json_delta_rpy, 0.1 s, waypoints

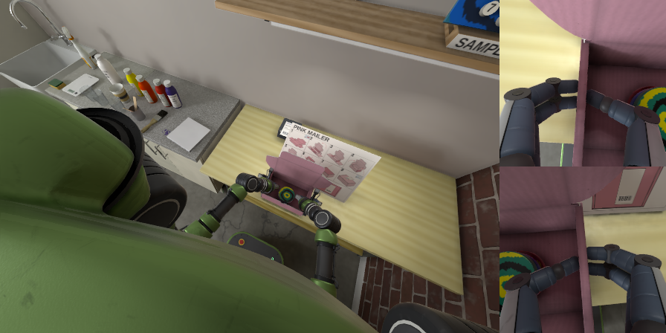R 453 -122 67, 59 -6 -81, -2 -100 6, 4, tips 0 -10 128, 12 11 130, -12 11 130. L 459 98 65, 58 3 -81, -2 -100 -5, 4, tips 0 10 129, 12 -12 130, -12 -11 130. Base. Camera 89 28 916, 42 21 -89, 44 -90 0

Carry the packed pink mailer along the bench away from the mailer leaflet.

{"right": {"position": {"x": -3.4, "y": 2.7, "z": 0.2}, "rotation": {"roll": 0.0, "pitch": 0.1, "yaw": 1.1}, "grip": 0.00, "thumb": {"thumb_x": 0.0, "thumb_y": 10.1, "thumb_z": -6.7}, "index": {"index_x": 0.0, "index_y": -8.1, "index_z": -3.7}, "middle": {"middle_x": 0.0, "middle_y": -7.2, "middle_z": -3.8}}, "left": {"position": {"x": -9.9, "y": 4.2, "z": 2.0}, "rotation": {"roll": 0.1, "pitch": 0.0, "yaw": 0.9}, "grip": 0.00, "thumb": {"thumb_x": 0.0, "thumb_y": -10.6, "thumb_z": -7.0}, "index": {"index_x": 0.0, "index_y": 9.8, "index_z": -4.8}, "middle": {"middle_x": 0.0, "middle_y": 8.2, "middle_z": -4.4}}, "base": {"forward": 0.1, "left": 0.4, "turn_left": 0.0}}
